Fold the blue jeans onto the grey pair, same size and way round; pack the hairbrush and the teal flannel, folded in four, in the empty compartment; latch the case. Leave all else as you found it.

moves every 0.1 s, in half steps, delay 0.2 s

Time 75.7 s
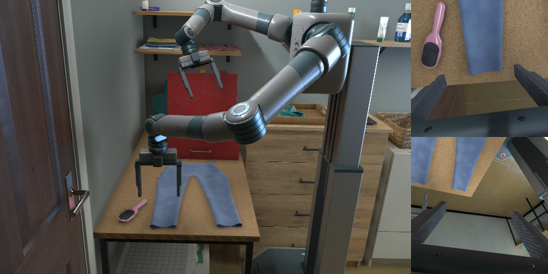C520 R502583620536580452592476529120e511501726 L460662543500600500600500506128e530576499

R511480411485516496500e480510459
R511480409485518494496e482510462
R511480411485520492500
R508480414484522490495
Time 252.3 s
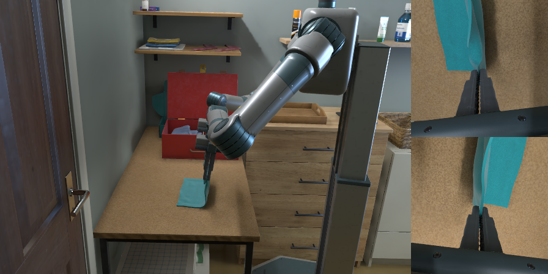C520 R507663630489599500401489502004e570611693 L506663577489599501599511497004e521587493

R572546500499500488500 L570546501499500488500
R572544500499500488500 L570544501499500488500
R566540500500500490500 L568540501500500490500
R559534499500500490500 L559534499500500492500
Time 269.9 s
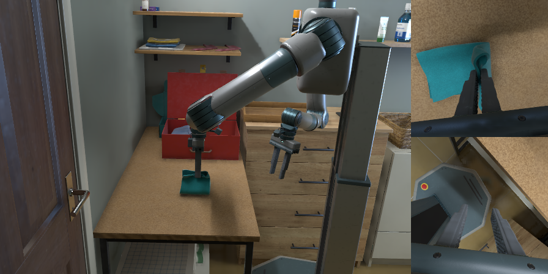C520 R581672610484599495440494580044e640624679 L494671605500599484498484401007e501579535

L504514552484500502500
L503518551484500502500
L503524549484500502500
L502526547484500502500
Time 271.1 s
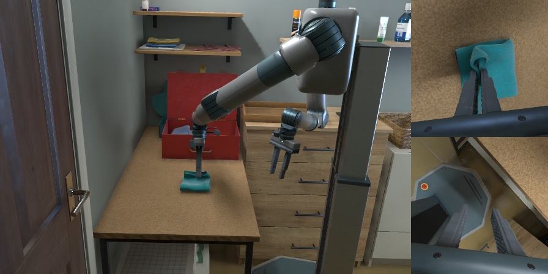C520 R581672610484599495440494580044e640624679 L495684626499591459498459409007e513585580

hold
hold
hold
hold
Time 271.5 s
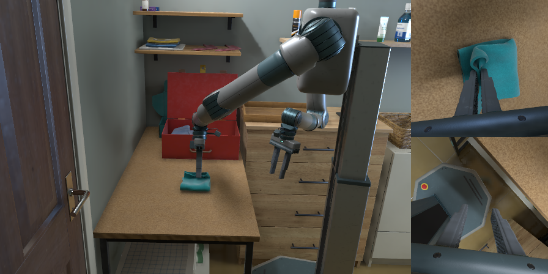C520 R581672610484599495440494580044e640624679 L495684627499591459498459409007e513585580

L499498496
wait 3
L502500500
L502500502500500500503
L503500503
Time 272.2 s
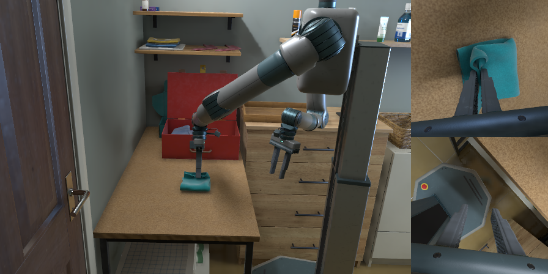C520 R581672610484599495440494580044e640624679 L494684626499591459498459409007e513585580

L501500506500500500510
L502498508
L502498510500500500511
L503496512
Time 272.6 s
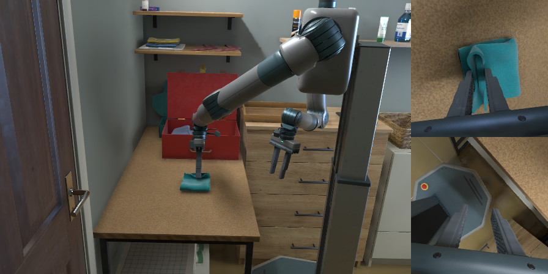C520 R581672610484599495440494580044e640624679 L494685627499591459498459409020e514585581

L503498514500500500511
L501496514
L501496514500500500506
L501494514
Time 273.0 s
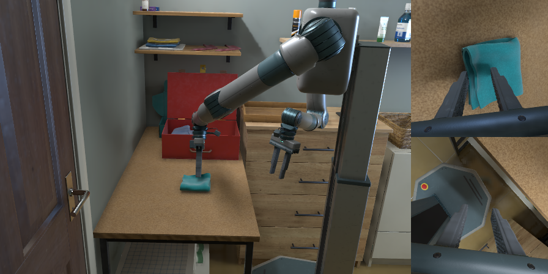C520 R581672610484599495440494580044e640624679 L494685630499591459498459409042e515584584

L502494516502500500500
L502492518504500501500
L502488518506500501500
L502484516506500501500
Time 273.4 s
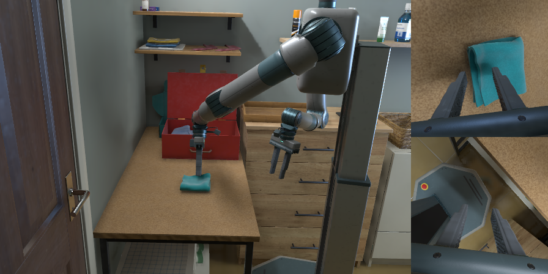C520 R581672610484599495440494580044e640624679 L494684632499591460498460409048e516584587

L500480508508500500500
L500472498512500499500
L499462488515500501500e457484436
L500458480516500500500
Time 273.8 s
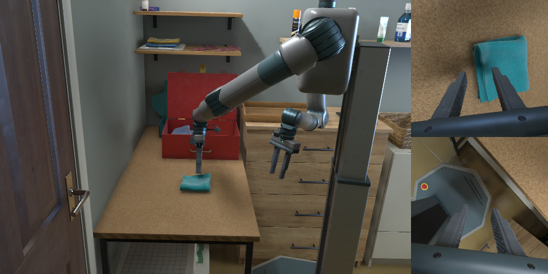C520 R581672610484599495440494580044e640624679 L494682635499593463498463407048e514583584

L500460471518500500500
L498472466522500497500
L499484459524500499503
L497494451528500498500
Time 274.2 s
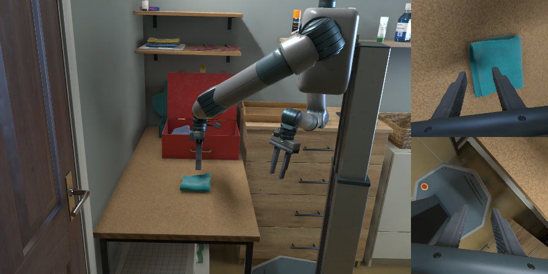C520 R581672610484599495440494580044e640624680 L494675632498596473498473404048e506581569

L499500443531500499500
L499502433531500499500
L499504431533500499500
L497506431532500497500
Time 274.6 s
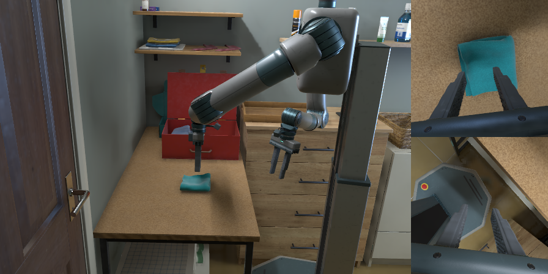C520 R581672610484599495440494580044e640624680 L493674624499599489497489401051e503582548

L498510437530500497500
L497518443529500500500
L499526451527500500500
L501528461522500499500
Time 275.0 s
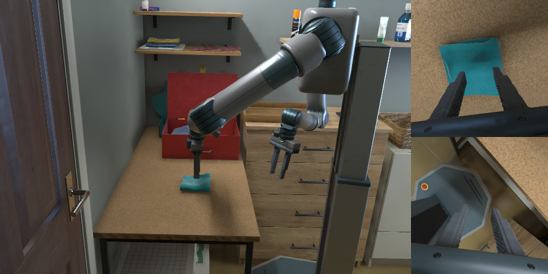C520 R581672610484599495440494580044e640624680 L493676612500600507497507400051e505583526

L501522475516500500500
L501512487
hold
L502500500
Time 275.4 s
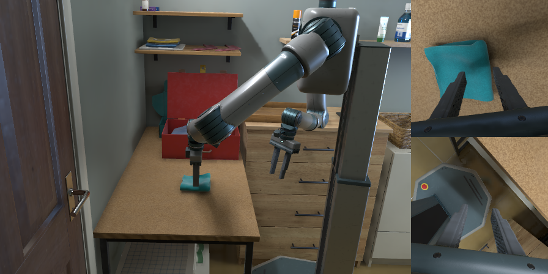C520 R581672610484599495440494580044e640624680 L492680606500598520497520402051e509584515

hold
hold
hold
hold
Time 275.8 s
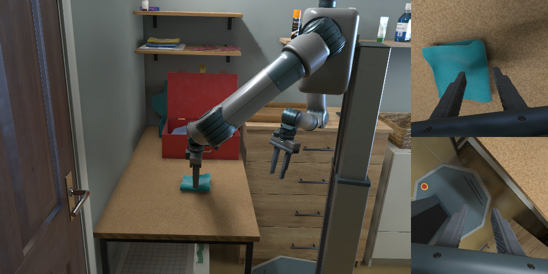C520 R580672610484599495440494580044e640624679 L492681606500598520497520402051e509584515

hold
L502500502
hold
hold
L502498502
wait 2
L502504502
L502510502
L502522502
L502530502
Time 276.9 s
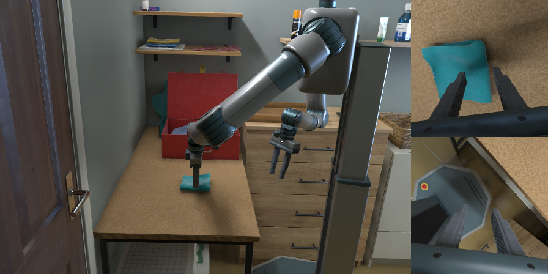C520 R581672610484599495440494580044e640624679 L492682606500598520497520402051e509585515

L502532502
L500528500
L500522500
L502518500
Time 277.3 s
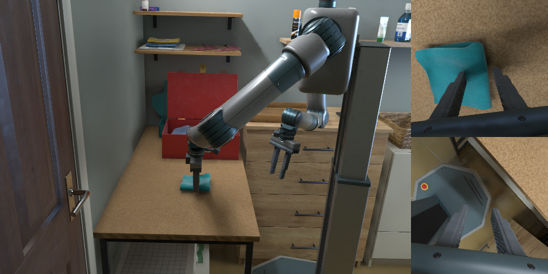C520 R580672610484599495440494580044e640624679 L492687606500598520497520402051e510587517

L502512500
hold
hold
hold
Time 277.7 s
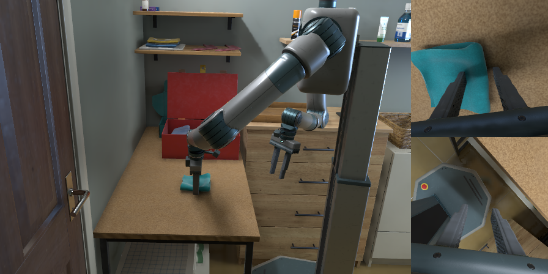C520 R581672610484599495440494580044e640624679 L492689606500598521497521402051e511588518

L502504502502500500497
L503504503504500499493
L501504506506500499500
L501504506506500501494
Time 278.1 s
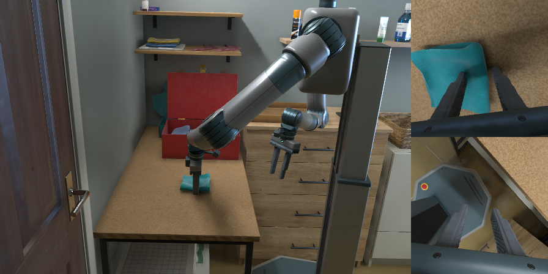C520 R581672610484599495440494580044e640624680 L492689607500598522497522402044e511588517

L502504508506500501500
L502502508508498500495
L502502510508498500500
L502502508508500500495
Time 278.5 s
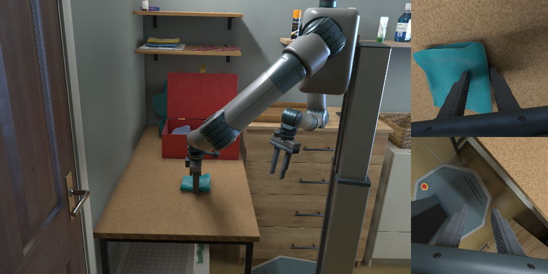C520 R581672610484599495440494580044e640624679 L492689608501597525497525403033e512589516

L502502510508500500500
L502502508508500500495
L502502510508500500500
L502502510506500501493
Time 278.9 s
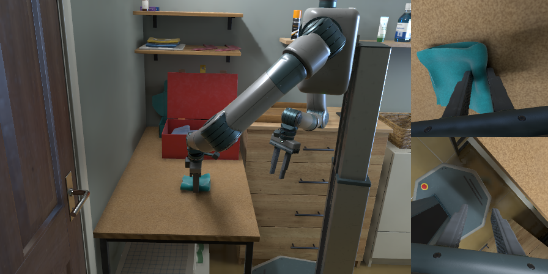C520 R581672610484599495440494580044e640624679 L492689609501595530498530405025e513589515

L502500510
L504500509502500500491
L504500509
L504502507500500500492
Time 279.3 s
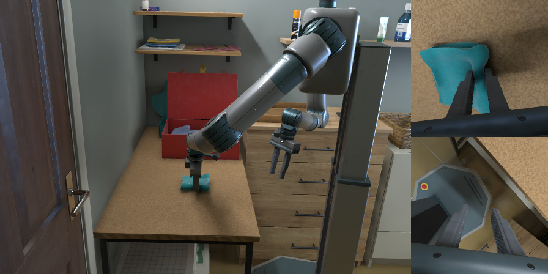C520 R581672610484599495440494580044e640624679 L492689610501595533498533405017e513589514

L503502505500500500492
L503502503500500500492
L503504503500500500493
L503504503500500500493
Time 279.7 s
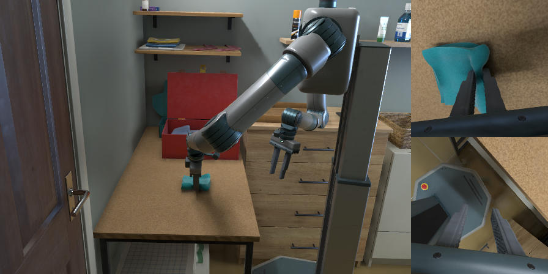C520 R581672610484599495440494580044e640624679 L492688610501594533498533406014e513589514

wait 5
L503496503
L502486508498498500500
L503466512498494500500
L504446516496490501500
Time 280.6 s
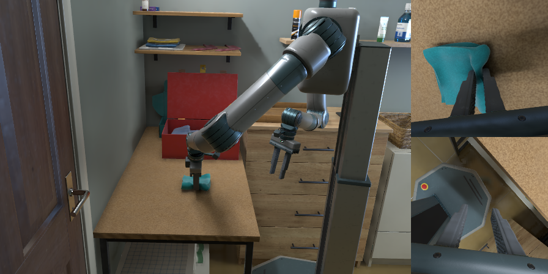C520 R580672610484599495440494580044e640624679 L492688610501595533498533405014e513589514

L504426518496488501500
L505414515496486499500
L505408511496482499494
L505408505496478499494
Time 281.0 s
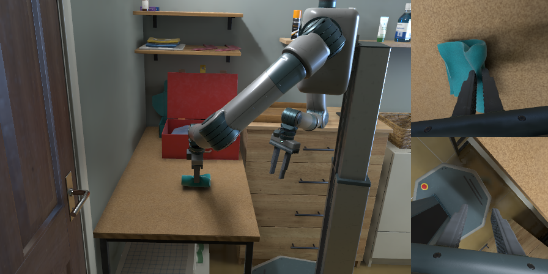C520 R580672610484599495440494580044e640624679 L493677613498595531505531405011e511586514

L504408501498472500494
L505406497500468500500
L507406494500464500500
L507408494500464500500
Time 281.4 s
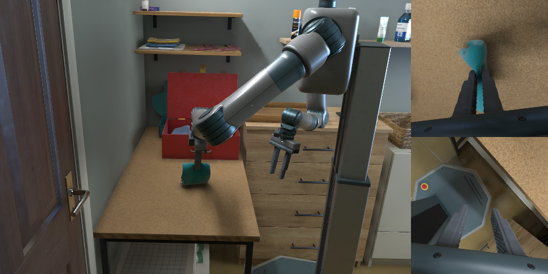C520 R580672610484599495440494580044e640624679 L493661614494596529519530406010e509583512

L506410492500462498500
L506414492500462500500
L506418492500462500500
L506422492500462500500
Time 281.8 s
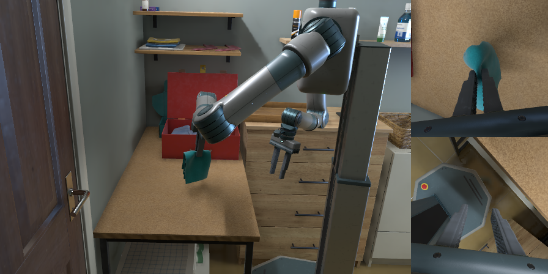C520 R581672610484599495440494580044e640624679 L494646612488595527539530413010e507580510

L506424492500462500500
L506426492500462500500
L506434492500466502500
L506444492500468502500
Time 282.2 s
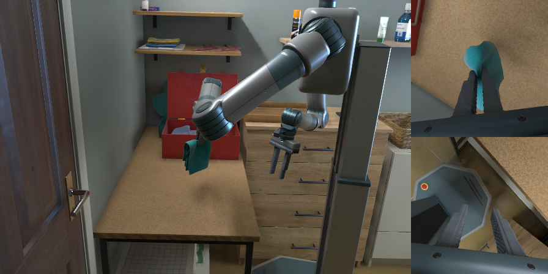C520 R580672610484599495440494580044e640624679 L495633611482595524557530424010e506578511

L505460493500476500500
L503472495500484500500
L503486497500492500500
hold
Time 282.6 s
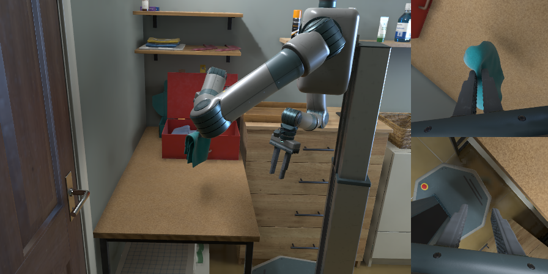C520 R581672610484599495440494580044e640624679 L495625610478595522568531433010e504577513

hold
L502498502500498500500
hold
hold
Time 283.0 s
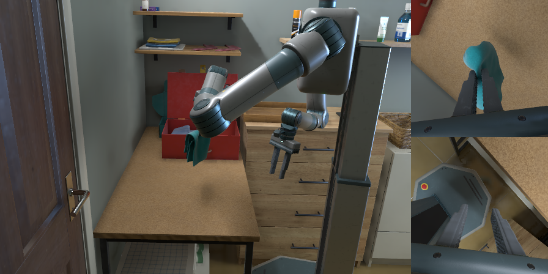C520 R580672610484599495440494580044e640624679 L496625610478595521569531434010e504577513

hold
hold
hold
hold
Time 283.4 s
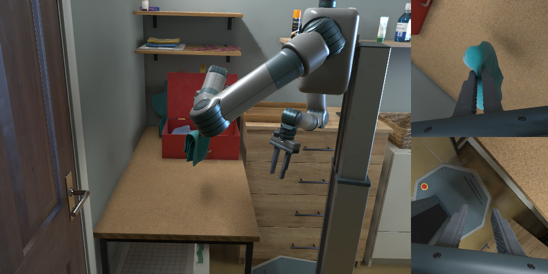C520 R580672610484599495440494580044e640624679 L495625610478595521569531435010e504577513

hold
B500500498
B502499492
B504497481
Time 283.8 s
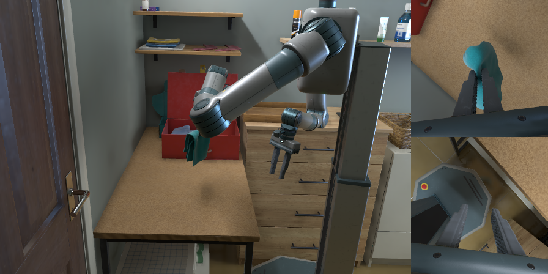C520 R581672610484599495441494580044e640624679 L495625610478595521569531434010e504577513

B507495469
B510494458
B512492449
B513491441
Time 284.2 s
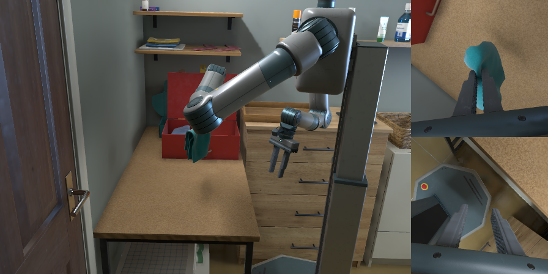C520 R580672615484599497448494585044e645624680 L495625623479595523563531429010e495577526

B514489433
B516488427
B517488423
B517488421
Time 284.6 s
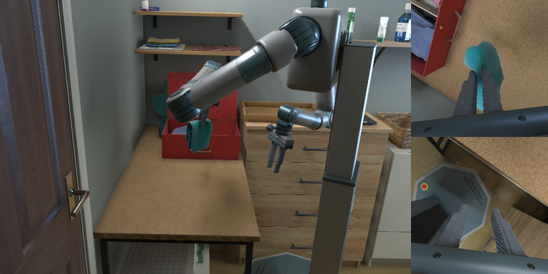C520 R579672629484599500465494594044e656624680 L498625653484595527549531418010e479577558

B517487421
B517487422
B516488425
B515489429
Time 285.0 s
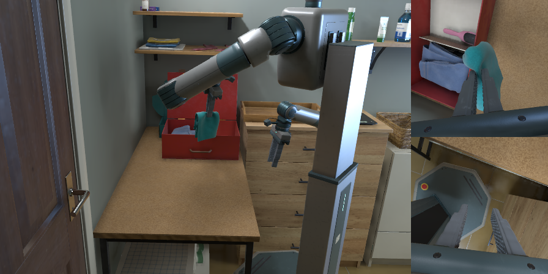C520 R582672646484599504488494599044e669624677 L509625688491595529528531409010e469577600

B514490436
B512492444
B510493453
B508494463
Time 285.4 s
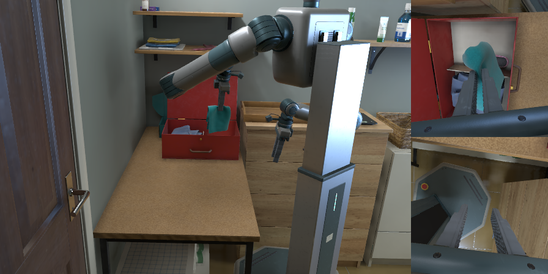C520 R588672658485599507507494600044e679624672 L524625714497595530510531405010e467577635

B506496474
B503498485
hold
hold
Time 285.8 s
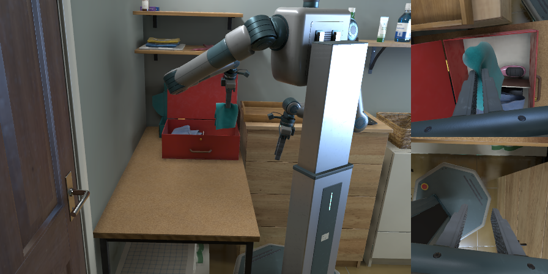C520 R592672663486599508516494599044e683624669 L532625724499595531502531405010e469577650

hold
L501498498500502500500
hold
hold
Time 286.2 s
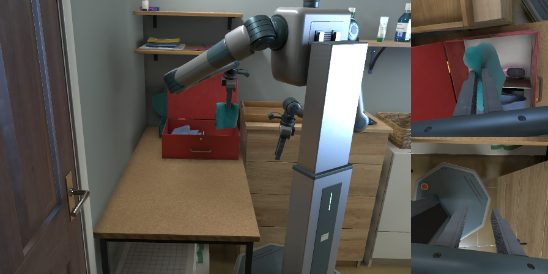C520 R591672663486599508516494599044e683624669 L532625723499595531502531405010e469577650

hold
hold
hold
hold
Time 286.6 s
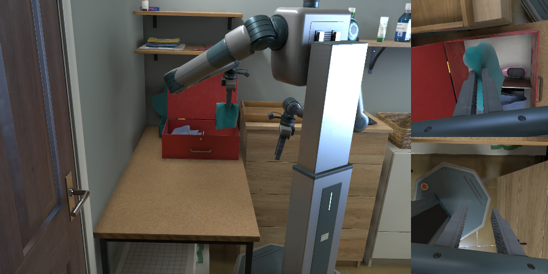C520 R591672663486599508516494599044e683624669 L532625724500595531502531405010e469577650

hold
hold
hold
hold
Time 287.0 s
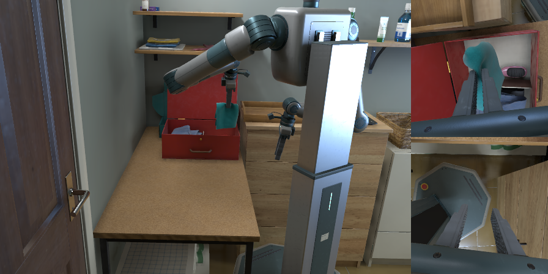C520 R591672663486599508516494599044e683624669 L532625724500595531502531405010e469577650

hold
hold
hold
hold
